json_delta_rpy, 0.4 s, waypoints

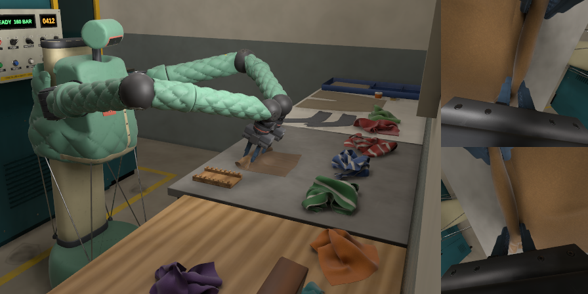R 801 56 828, -34 -2 -94, 94 6 -35, 23. L 796 181 825, -35 -3 -94, -94 -5 35, 15. Base. Camera 1479 -1346 1393, -47 82 -32, 86 51 2

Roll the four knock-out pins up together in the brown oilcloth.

{"right": {"position": {"x": 3.2, "y": -0.9, "z": 4.1}, "rotation": {"roll": -1.0, "pitch": 11.7, "yaw": -0.1}, "grip": 0.20}, "left": {"position": {"x": 4.3, "y": -0.7, "z": 1.5}, "rotation": {"roll": -0.7, "pitch": 11.4, "yaw": -0.2}, "grip": 0.12}}
